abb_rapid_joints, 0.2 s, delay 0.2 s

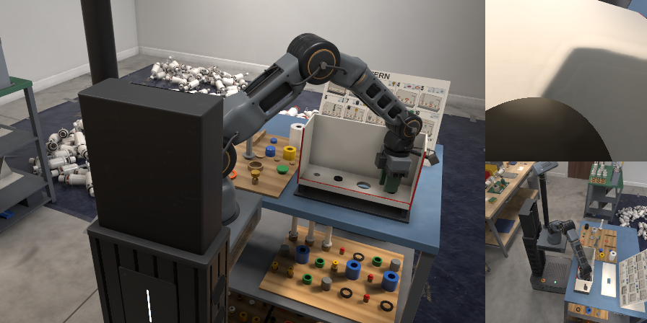R joints 53 43 86 0 52 16, 377 -415 79, -1 1 -100, -93 -37 1, 27. Torso joints 483. Base. Camera -730 -365 701, 83 29 -48, 35 -94 3
MoveAbsJ [52.5,43.2,85.9,-0.3,51.6,15.8], vmax, fine, tool0;
g_MoveTo 27.0;
Set_torso [482.8];
Set_base [0.0,0.0,0.0];

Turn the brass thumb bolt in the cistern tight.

MoveAbsJ [52.1,43.4,85.5,-0.2,51.5,39.3], vmax, fine, tool0;
g_MoveTo 22.1;
Set_base [0.1,0.0,0.0];
